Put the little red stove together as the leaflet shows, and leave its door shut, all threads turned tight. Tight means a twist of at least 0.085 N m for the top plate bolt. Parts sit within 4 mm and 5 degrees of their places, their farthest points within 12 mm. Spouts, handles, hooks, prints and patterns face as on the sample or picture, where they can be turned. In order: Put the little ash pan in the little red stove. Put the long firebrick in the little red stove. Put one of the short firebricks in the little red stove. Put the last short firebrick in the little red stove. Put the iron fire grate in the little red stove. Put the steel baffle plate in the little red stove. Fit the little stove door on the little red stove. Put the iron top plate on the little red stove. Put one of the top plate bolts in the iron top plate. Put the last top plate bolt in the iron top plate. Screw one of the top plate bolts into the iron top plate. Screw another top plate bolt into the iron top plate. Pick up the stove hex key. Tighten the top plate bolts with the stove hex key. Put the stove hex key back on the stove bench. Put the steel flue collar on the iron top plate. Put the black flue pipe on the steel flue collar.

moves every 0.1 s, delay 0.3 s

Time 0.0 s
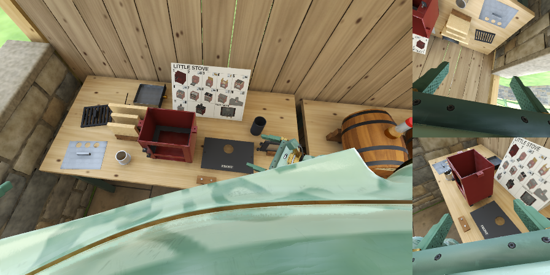C564 R544664316429551549550487586110e592600227 L357627275492568573401500488110e400582175 E486564

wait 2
L502498502501500499500
L505496505503500497500
L508494508504500495500e498500501
L510492511505500493500e496498501
L513489514507499491500e497499502
L515485517509499489500e498500503
L518482519510499486500e497500503
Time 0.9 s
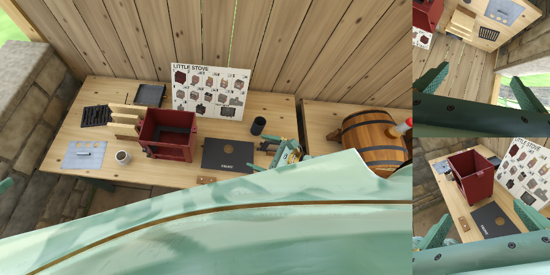C564 R544664316429551549550487585110e592600227 L359625278495565576401506488110e399582175 E486564

L520479520512499484500e496500503
L521476521512499482500e496500503
L522473521512498480500e496500504
L522471521513498477500e496500505
L521468521513498475500e495500505
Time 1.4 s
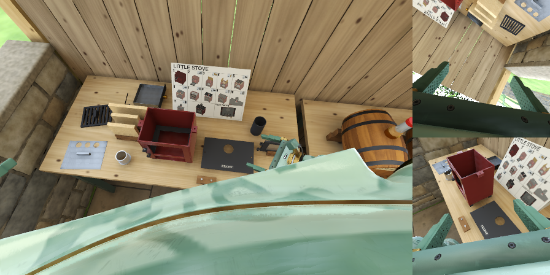C564 R544664316429551549550487585110e592600227 L368616288508550586406533490110e398582177 E486564

L519466520512497473500e495500506
L517464518512497470500e495500506
L513464517512497469500e495501507
L508465518511496467500e494501509
L502467519509494466500e493502511
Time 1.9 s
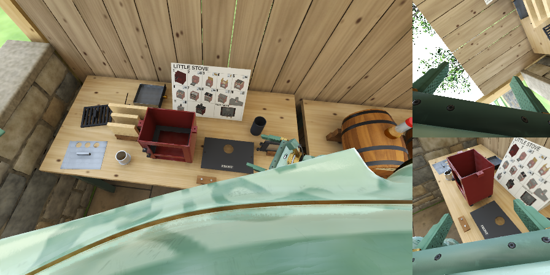C564 R544664316429551549550487586110e592600227 L379600299520523595431572497110e395582179 E486564

L495471522507492466500e492503514
L488476525506491466500e491503518
L480483528503488467500e490503522
L473492531499486469500e488503526
L468501533495484470500e486503530
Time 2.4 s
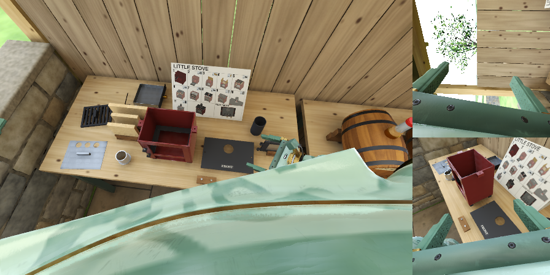C564 R544664316429551549550487585110e592600227 L380582310513494599486599508110e391582185 E486564

L468510533491483472500e485500533
L471520532486484474500e485497536
L475523528482485476500e485493536
L482527523478487478500e485489535
L489528515476489480500e485486533
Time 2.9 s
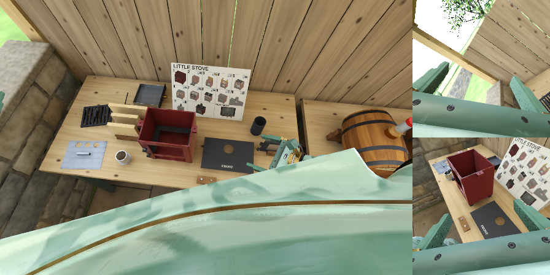C564 R544664316430551549550487585110e592600227 L366582327483502599539592505110e384583200 E486564

L495527508475491482500e485484530
L499523500474494484500e486481528
L503519493473496486500e487479525
L505514487473498488500e489479523
L506509482473499490500e490479520
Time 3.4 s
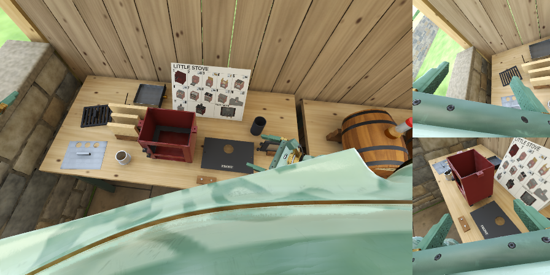C564 R544664316429551549550487585110e592600227 L359596337473549583571568483110e376577218 E486564

L507503479474501491500e490477518
L505498476476502492500e491478515
L504493474478503493500e493479512
L503489474480504495500e494480510
L501487475482505496500e495481509
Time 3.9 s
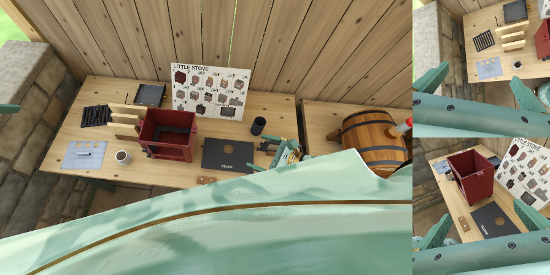C564 R544664316429551549550487585110e592600227 L362602329485586550583538459110e370566229 E486564

L499485476483505496500e496484507
L498485477485505496500e496484506
L498485480488505497500e496484504
L497485482490505498500
L497487485491505499500
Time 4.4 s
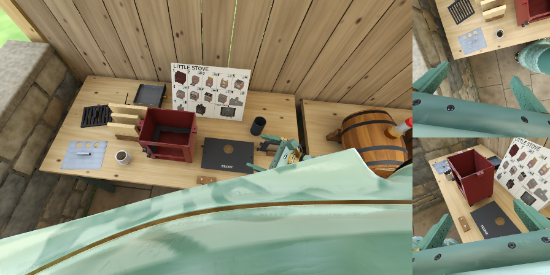C564 R544664316429551549550487585110e592600227 L362595315496598519581514443110e367556234 E486564

L497489488493504499500
L498491491495503499500
L498493493497502499500
L499496495498501500500
L499498497499501500500
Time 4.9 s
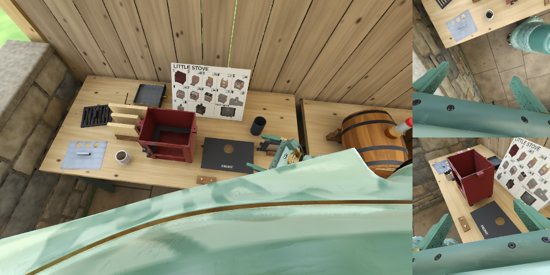C564 R544664316429551549550487586110e592600227 L361588307499600503576502435110e365549235 E486564

L500499499
hold
hold
hold
B500502497
B501506490
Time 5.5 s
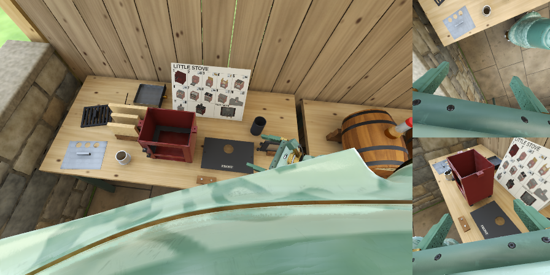C564 R544664316429551549550487586110e592600227 L360587305500600500575500434110e365548235 E486564

B503511481
B505517470
B506523461
L498501501 B508528452
B509532445
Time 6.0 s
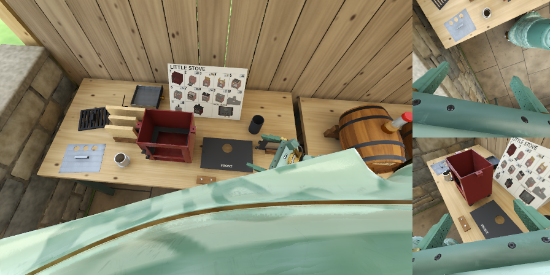C564 R544664316429551549550487586110e592600228 L360586305500600500575500434110e365548233 E486564

B510536438
B512540431
B513542426
B514545422
B514546420
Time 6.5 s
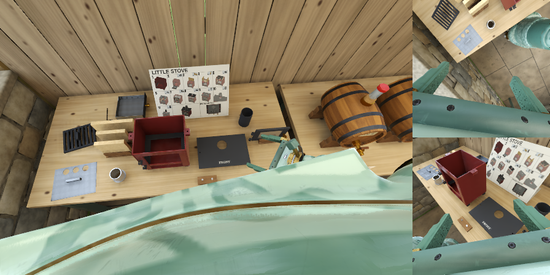C564 R544664316429551549550487586110e594600230 L360587306500600500575500434110e367548232 E486564

B514546419
B514546419
B515546420
B514545422
B513543426
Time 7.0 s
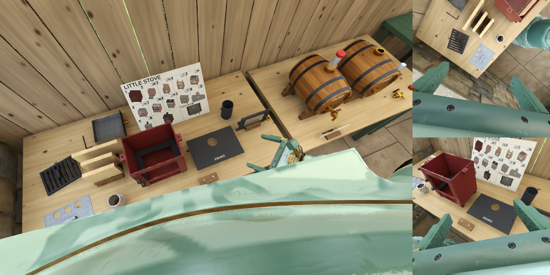C564 R544664316429551549550487585110e595600230 L360587306500600500575500434110e368548231 E486564

B512539431
B511536437
B509532444
B508528452
B506523461
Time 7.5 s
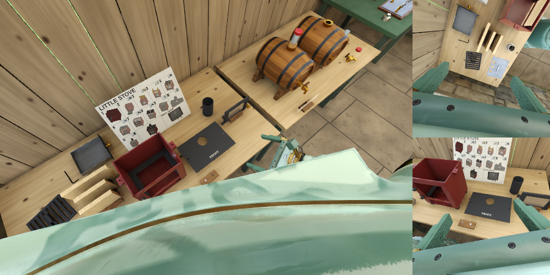C564 R544664316430551549550487585110e595600230 L360587306500600500575500434110e368548232 E486564

B504518470
B503512480
B502506490
hold
hold
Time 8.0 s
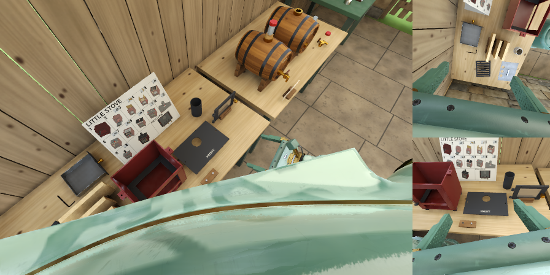C564 R544664316430551549550487585110e593600228 L360587306500600500575500434110e367548234 E486564

hold
hold
hold
hold
hold
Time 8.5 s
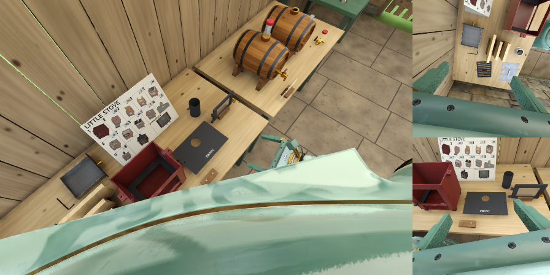C564 R544664316429551549550487586110e592600227 L360587306500600500575500434110e365548235 E486564

hold
hold
hold
R500501500 L500501500
R500503500e504502501 L500503500e500502500
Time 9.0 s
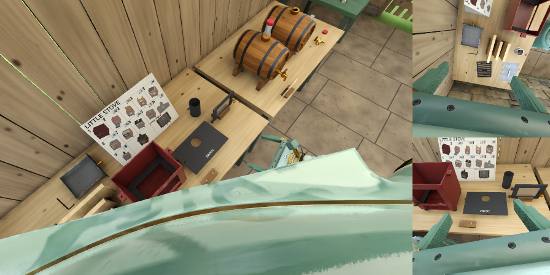C564 R544664316429551549550487586110e592600227 L360587305500600500575500434110e365548235 E486564

R500507500e507505502 L500507500e499505499
R500511499e507509502 L500510500e499508499
R500514500e506512502 L500513500e499512499
R500517500e506515502 L500517499e499516499
R500520500e505518503 L500521499e499518499
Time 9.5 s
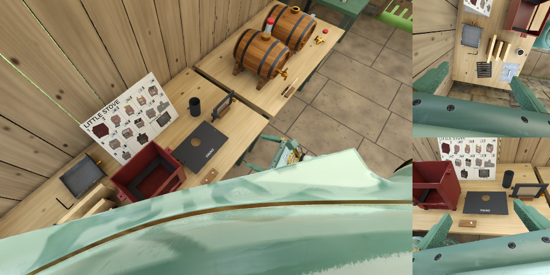C564 R544664316430551549550487585110e593599228 L360587306500600500575500434110e365546235 E486564

R500524499e503520503 L500524500e500520499
R500525500e502521503 L500525500e500521499
R500523500e502520503 L500523500e500520499
R501521500e503519502 L500520500e500519499
R501521499e502520502 L500521499e500520500
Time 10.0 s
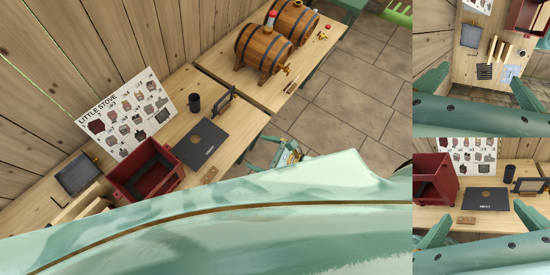C564 R544665316429551549550487586110e596597229 L360588305500600500575500434110e365545234 E486564

R500520500e503519501 L501520499e500519500
R500520500e503519501 L500520500e500519500
R500520500e502519501 L500520500e500519500
R500520499e502519501 L500520500e500520500
R500519499e502519501 L500519500e500519500
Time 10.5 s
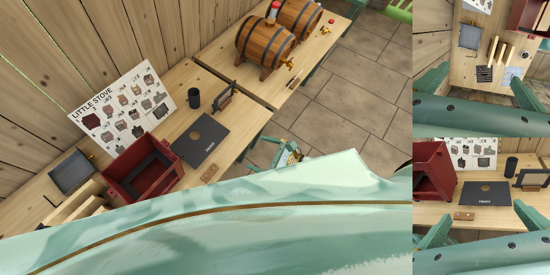C564 R544666316429551549550487585110e597597230 L360589305500600500575500434110e365545234 E486564

R500519500e503519501 L500518500e500519500
R500521500e502520501 L500520500e499520500
R500520500e502520501 L501521500e500520500
R501521500e501520501 L500522500e500520500
R500521500e501520501 L500521499e499520500
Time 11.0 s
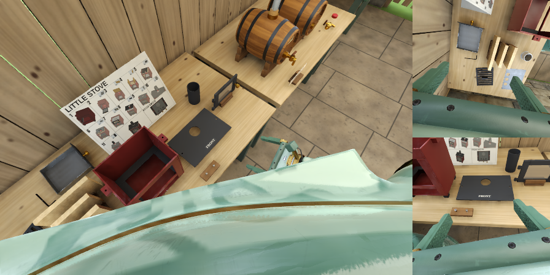C564 R544666315429551549550487586110e598596230 L360588305500600500575500434110e364544233 E486564

R500520500e502520501 L500520499e499520500
R500521500e502520501 L500520500e499521500
R500523499e501521501 L500522500e499522500
R500521499e502520501 L500522500e499521500
R500521500e502519501 L500521500e499520500
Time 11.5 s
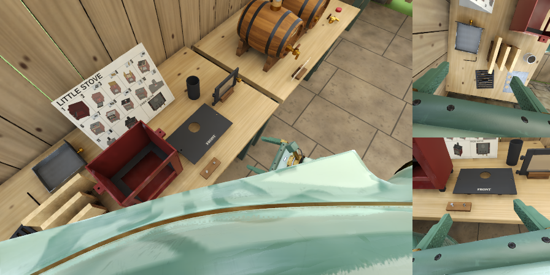C564 R545666315430551549550487585110e599595230 L360589304500600500575500434110e364544232 E486564

R500520500e502520502 L501520500e499520501
R500520500e502520501 L501521500e499521501
R501521500e501520501 L500521500e499521500
R500521500e501520501 L500521500e499520500
R500522500e501520502 L500522499e499521500
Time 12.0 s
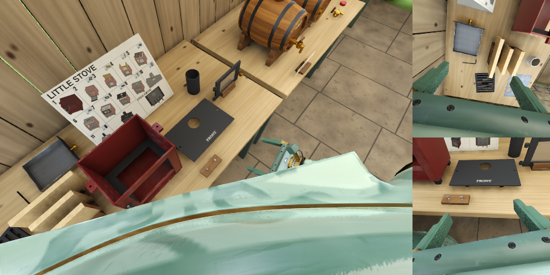C564 R545665314429551549550487585110e600595230 L361588303500600500575500434110e364543231 E486564

R500521499e501520501 L500521499e499521500
R500521500e501520501 L500521500e499520501
R500522500e501520502 L500521500e499520501
R500521500e501519502 L500521500e499520500
R500519500499500500500e501518501 L500519500e499519500
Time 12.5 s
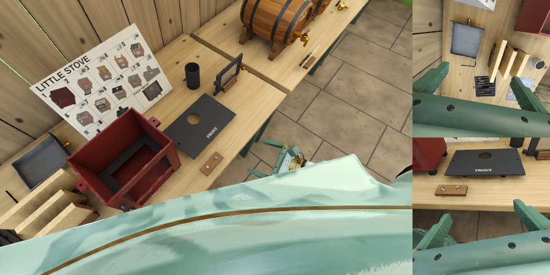C564 R545666312430551549550487585110e601594229 L361589301500600500575500434110e364543229 E486564

R500519499e501518501 L500519500e499519500
R500519499e501518501 L501519499e498519500
R500517500e503517501 L501517500e498518500
R500514500e505515501 L500514500e498518501
R500510500e505511501 L500510500e499513501
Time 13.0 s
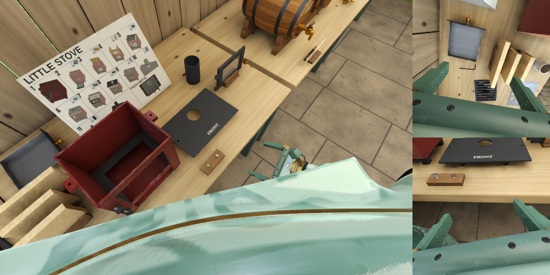C564 R546666309430551549550487586110e602593227 L362589299500600500575500434110e364542227 E486564

R500507500e502507502 L500506499e499507500
Re500503501 L500502499
hold
hold
L500518500500500500460
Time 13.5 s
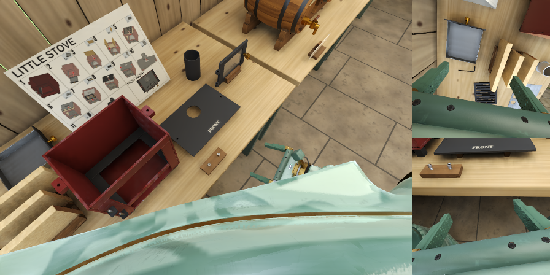C564 R546663307430551549550487586110e605592226 L362586297500600500575500434110e364542225 E486564

L500536500500500500460
L499548499500500500460
R500500500 L499553499500500500460
L499556499500500500460
L499557499
L499556499
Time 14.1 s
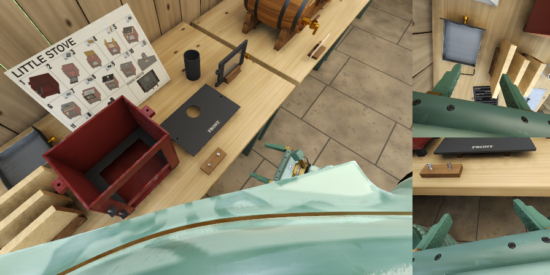C564 R546663308430551549550487586110e605592226 L362599297500600500575500434070e364546224 E486564

L499554499
L499550499
L499541500
L500523500
L500508500
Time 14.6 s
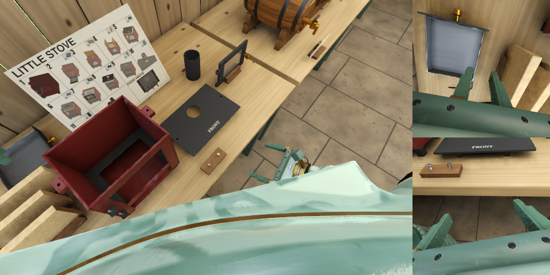C564 R546663308430552549550487586110e605592226 L361629296500600500575500434030e367557226 E486564

hold
hold
L500512501
L500526503
L500532504
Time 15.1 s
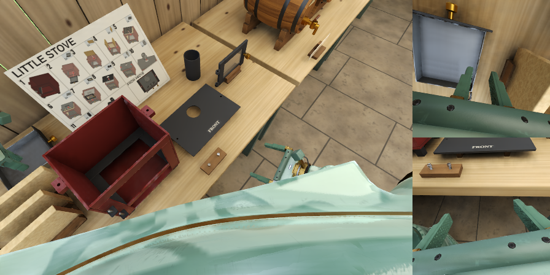C564 R546663308430551549550487586110e605592226 L361641296500600500575500434030e369562228 E486564

L500530503
L500526502
L500524501
L500520501
L500516501
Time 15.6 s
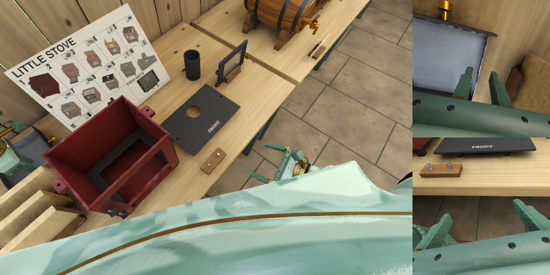C564 R546664308430552549550487586110e605592226 L361653298500600500575500434030e373568232 E486564

L500509500
hold
L500500500
hold
L500500500500500500470
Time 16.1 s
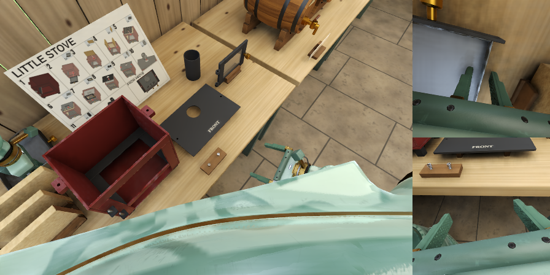C564 R546664308430552549550487586110e605592226 L361663298500600500575500434030e376574236 E486564

hold
hold
L501499500
hold
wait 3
L500499500
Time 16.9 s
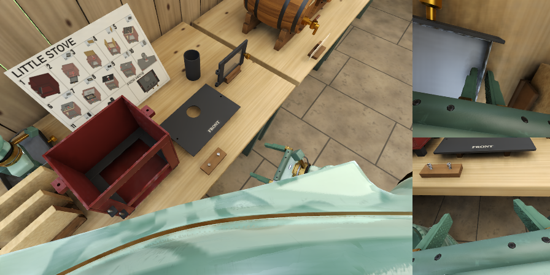C564 R546664308430551549550487586110e605592226 L361663298500600500575500434003e376574236 E486564

L500495500501503500500
L501490499501506500500
L502490499501511500500
L503495499501516501500
L502497498501518501500
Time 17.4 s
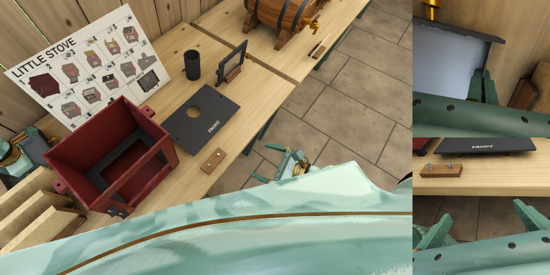C564 R546664308430552549550487586110e605592226 L362662298501600500573499431002e376573235 E486564

L499497496501518501500
L496498494501518501500
L494499493501518501500
L492498493501519501500
L491498493501519501500
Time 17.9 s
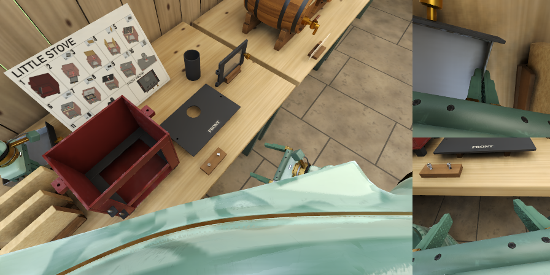C564 R546664308430552549550487586110e605592226 L362660296501600500548500412002e375572233 E486564

L490499493501518501500
L488499492501518501500
L486498490501518501500
L485498489501518500500
L484498489501517500500
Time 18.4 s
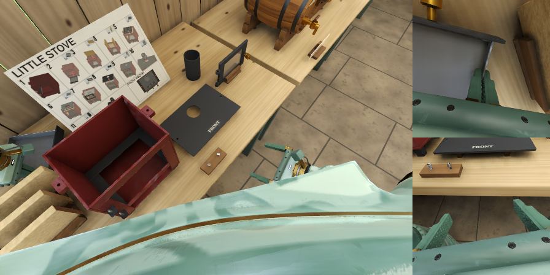C564 R546664308430552549550487586110e605592226 L358660293500600500514500401002e374571231 E486564

L484500489501516501500
L489504493501511501500
L495508497501504500500
L499506499501501500500
hold
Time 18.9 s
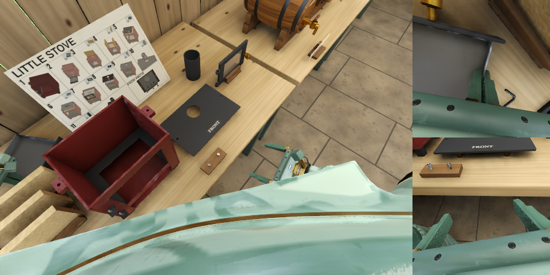C564 R546664308430552549550487586110e605592226 L349660287500600500482500402002e373570228 E486564

hold
L500500500
L500501500501501500522
hold
hold
hold
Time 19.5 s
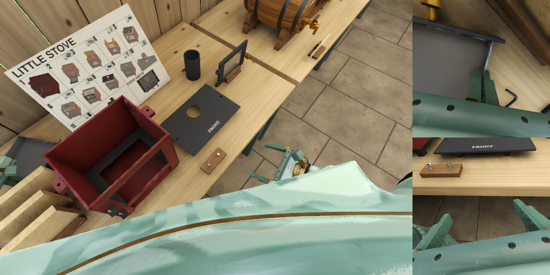C564 R546664308430551549550487586110e605592226 L349663286500600500480500402002e373571229 E486564

L500497500
L500485500
L500472500
L500465500
L500467500
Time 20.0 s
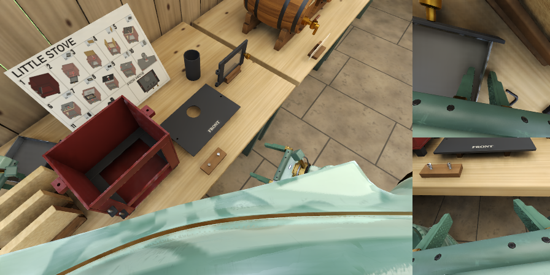C564 R546664308430551549550487586110e605592226 L349662286500600501479501402024e373571228 E486564

L500479500
hold
L500500500499500499500
L500500500
hold
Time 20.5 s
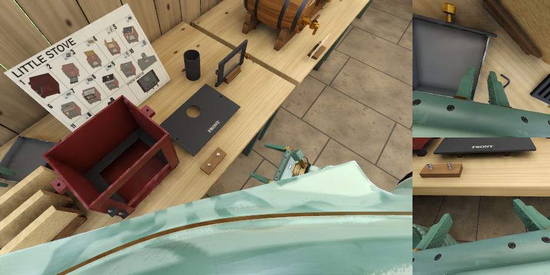C564 R546664308430551549550487586110e605592226 L348648287500600501479501402024e369562223 E486564

hold
hold
L512496509503491502533
L524491518505481504500
L531489522505475505500
L533489524505472506500
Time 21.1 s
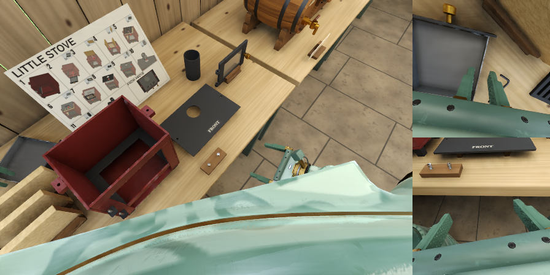C564 R546664308430551549550487586110e605592226 L348648286501600500479500402024e369563224 E486564

L531490523505471507500
L529491521505470508500
L526493518504470509500e506508519
L522494515503470509500
L518495512501470509500
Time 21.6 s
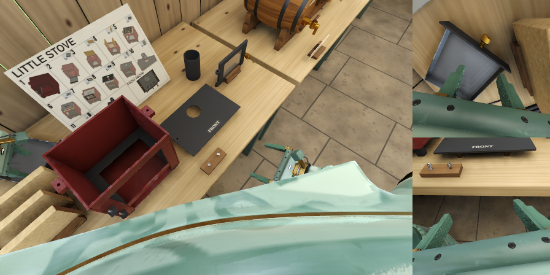C564 R546664308430552549550487586110e605592226 L364643298488599507523510403057e369563225 E486564

L516496510500469509500
L513497507500470509500
L511498505499470509500
L509498503497470509500
L507498501497470508500
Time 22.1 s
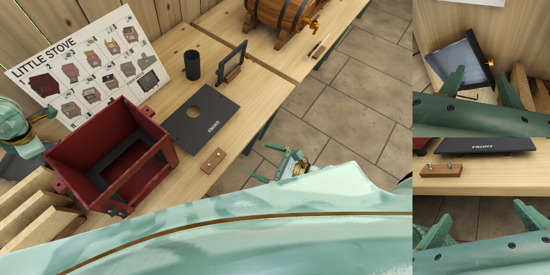C564 R546663308430552549550487586110e605592226 L375639305469595500568521430057e374569238 E486564

L504498499497474507500
L502499498496478506500
L501499499497487503500
hold
L500500499
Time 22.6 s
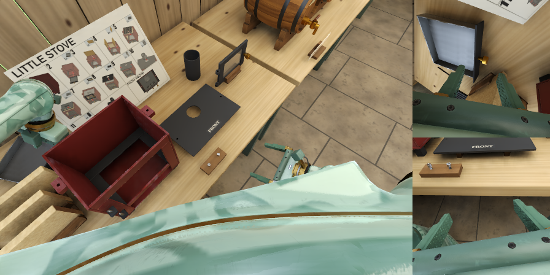C564 R546664308430552549550487586110e605592226 L379639307461589476591532472057e382573251 E486564

hold
hold
hold
L495511496
L489523492
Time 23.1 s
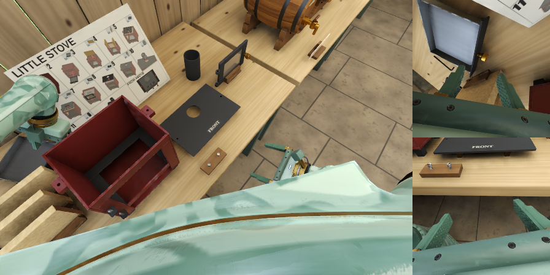C564 R546663308430551549550487586110e605592226 L380639307462587470592534482057e384573255 E486564

L487527490
L487526491
L489523492
L490521492
L492518494
